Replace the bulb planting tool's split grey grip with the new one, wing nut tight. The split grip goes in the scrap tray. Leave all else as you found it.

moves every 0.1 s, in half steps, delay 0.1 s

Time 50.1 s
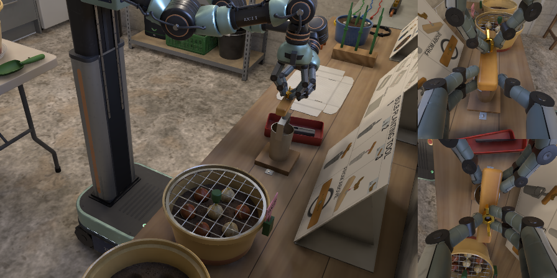C537 R560639494501600498596498474007t500485645i512509646m488510646e484596516 L567646507464550421409500542023t500521646i512481648m488480647e520616596

Lt500491497i500508497m500505498
R498500501 Lt500482493i500515495m500510496
Lt500475489i500519493m500515494
R496498501 Lm500516494
Li500519493
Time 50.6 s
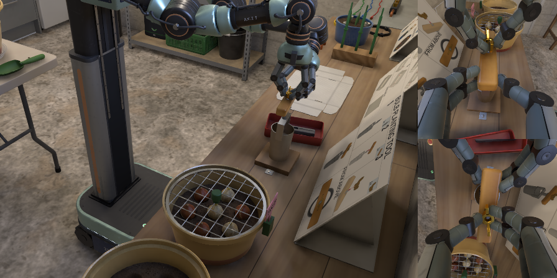C537 R560639494501600498596499474007t500485645i512509646m488510646e484596516 L567646507464550421409500542020t500519645i512482647m488482646e520615596

hold
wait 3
R496498499500506500500
R496498501500540500500
R496498501502576499500
R497498499501596497500t500509496i500492497m500491496
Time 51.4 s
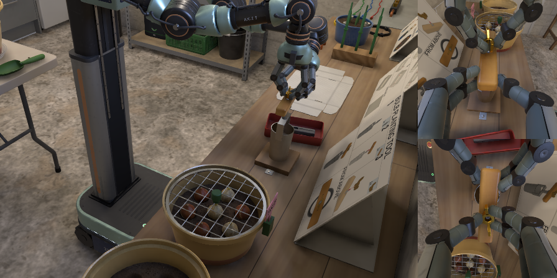C537 R560639494500600498590499456007t500485645i512509646m488510647e484596516 L567646507464550421409500542020t500519645i512482647m488482646e520616596

R496498499499600498500t500507498i500494498m500492497
R496498501499600498500t500508497
R496498501501592497500i500495498
R496498501501558497500
R496498499499526498500
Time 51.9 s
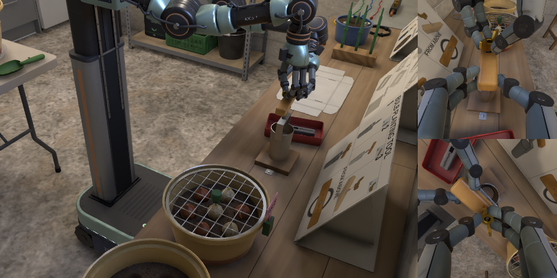C537 R560639494500600498533498406008t500485646i512508646m488510647e484596516 L566646507463550421409500542020t500519645i512482647m488482646e520616596

hold
R496498501500500500500
hold
hold
R496498501503500501500t500507498i500496499m500494498
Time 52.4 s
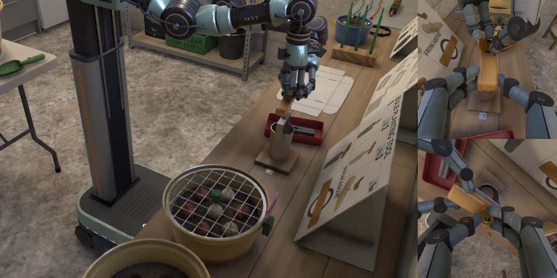C537 R560639494501600498522498402008t500485645i512509646m488510647e484596516 L566646507463550421409500542020t500519645i512482647m488482646e520616596

R497496499504500501500t500502499i500499499m500498499
R497496499504500499500t500499500i500501500m500501500
R496494499502500495500t500498500i500502500m500502500
R496492499502500489500t500497500i500503500m500503500
R496492499503500486500t500496500i500504500m500504500
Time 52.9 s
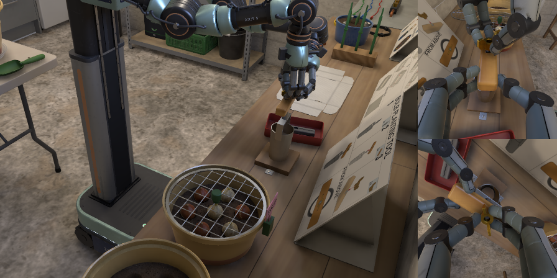C537 R561639494501600501522500402011t500483646i512510646m488511647e484596515 L567646507464550421409500542020t500519645i512482647m488482646e520616596

R496494499504500482500t500488499i500515500m500514500
R495496498504500477500t500485499i500520500m500519500
R499500496504500475500t500489500
R507498495504500477500i500510500
R521498488503500486500
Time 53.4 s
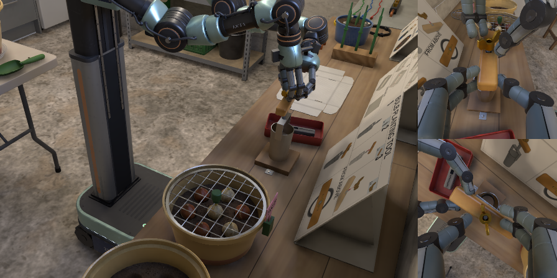C537 R561638493519598504522500402043t500468645i512528646m488528647e479607517 L567646507464550421409500542020t500519645i512482647m488482646e520616596

R533498479
R531498469500498500500
R520498461
R503498454499498498500 Lt500479491m500517493
R484498457
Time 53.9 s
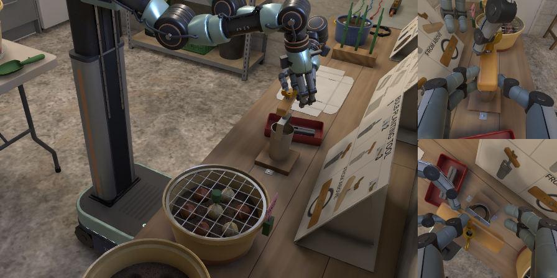C537 R568638487524597506523500403050t500465646i512531646m488532647e481601510 L567646507464550421409500542020t500519645i512482647m488482646e520615596

R466498470499498498500t500503499
R453498483
R449500501500498500500t500503499
R454500519
R464500536501496502500
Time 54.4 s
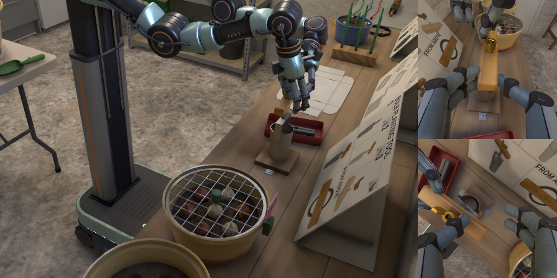C537 R561638480526596506524500403047t500468645i512531646m488532647e476607507 L566646507463550421409500542020t500519645i512482647m488482646e520616596

R480500545
R503500548
R519498542500498500500t500498501
R536496529t500497501
R545498511500498500500t500496501
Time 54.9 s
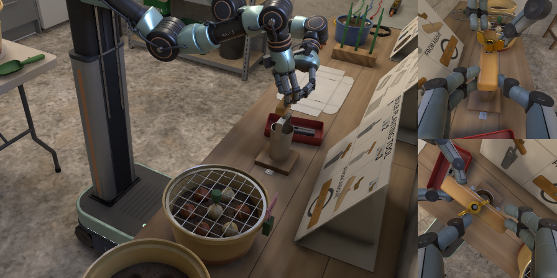C537 R559638491525597507526500404045t500470645i512531646m488532647e476610515 L567646507464550421409500542020t500519645i512482647m488482646e520615596

R546498492t500496501
R540498475499498498500
R522496462t500499500
R505496456499498498500t500501500
R484496457
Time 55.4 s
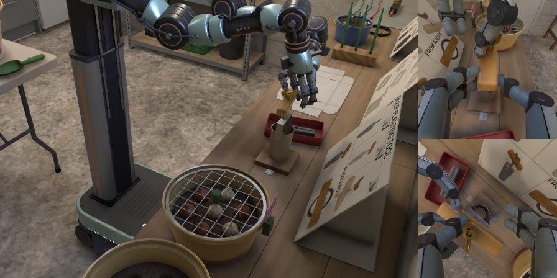C537 R568638488524597507528500404051t500464646i512531646m488532647e481600510 L567646506464550421409500542020t500519645i512482647m488482646e520615596

R469498467t500504499
R455500480500498500500
R448500498t500505499
R451500518
R461500533500498500500t500502500
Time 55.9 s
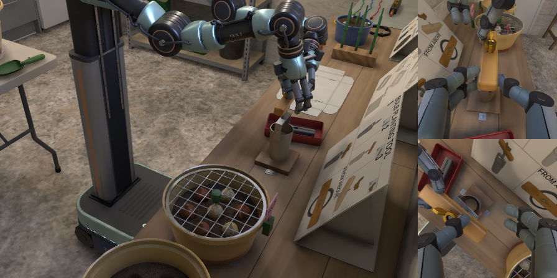C537 R560638481525597507529500404047t500468645i512531646m488532647e476608508 L566646507463550421409500542020t500519645i512483647m488482646e520616596

R480500545500496500500
R498500548t500498501
R520498544
R535498532500498500500t500496501
R545498513t500495501
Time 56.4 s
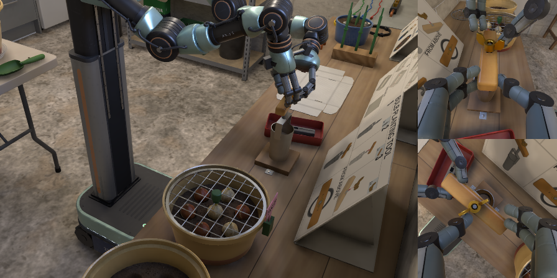C537 R558638490525597508531500405044t500470645i512531646m488532647e475611514 L567646507464550421409500542020t500519645i512482647m488482646e520615596

R547498496500498500500
R538496476500498500500t500497500
R526496461
R505496456499498498500
R486496456t500503499
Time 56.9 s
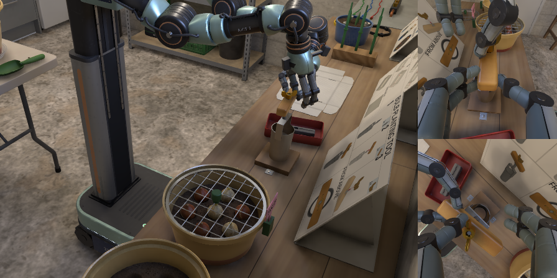C537 R569639486524597509533501406052t500463646i512531646m488532647e482598508 L567646506464550421409500542020t500519645i512482647m488482646e520616596

R466498465499498498500t500504499
R454498478t500505499
R448500498500498500500t500505500
R448500515t500504500
R461502533
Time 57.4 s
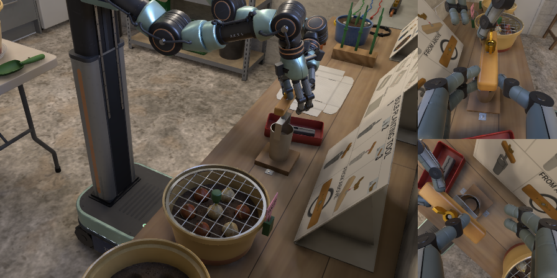C537 R562638480525597509534500406047t500467645i512531646m488532647e477605506 L566646507463550421409500542020t500519645i512482647m488482646e520616596

R478500544500496500500t500499500
R501500549
R518498544t500497501
R535498532501498502500t500496501
R544498516t500495501
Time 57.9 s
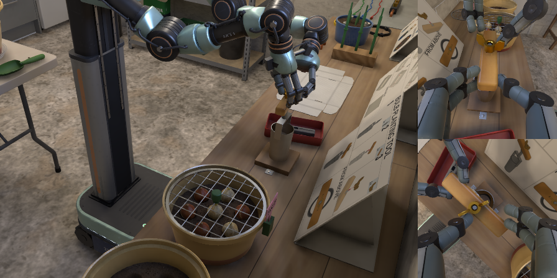C537 R559639490524597509536500407044t500471645i512531646m488532647e475610514 L567646507464550421409500542020t500519645i512482647m488482646e520615596

R545498496500498500500t500495501
R541496479499498498500
R524496461t500499500
R505496456
R484498457499498498500t500503499
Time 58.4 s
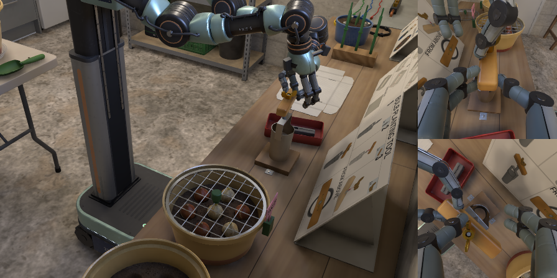C537 R569639487523597510538500407052t500463646i512531646m488532647e482597507 L567646506464550421409500542020t500519645i512482647m488482646e520616596

R470498464t500504499
R456498478t500505499
R449498493500498500500t500505499
R450502514
R458502532
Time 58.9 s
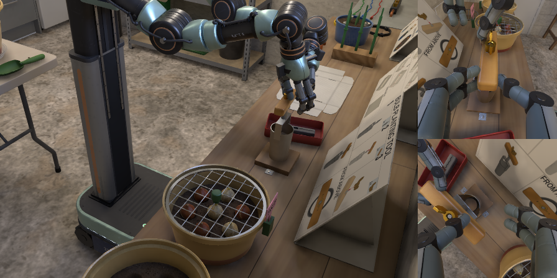C537 R562638480524596510539500408047t500468645i512531646m488532647e478604506 L566646507463550421409500542020t500519645i512482647m488482646e520616596

R478500546501496502500t500499501
R496500548
R519498542t500497501
R532498529500498500500t500496501
R533498516t500496501
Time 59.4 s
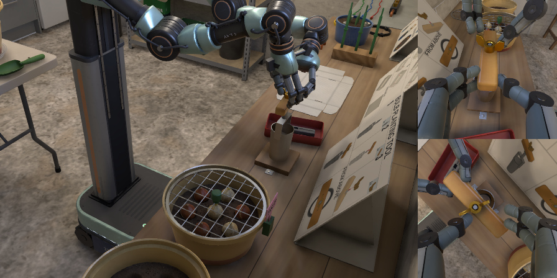C537 R559639490523597511541500409045t500470645i512531646m488532647e476610513 L567646507464550421409500542020t500519645i512482647m488482646e520615596

R524496502t500496501
R512496498t500497500
hold
hold
Rt500501500
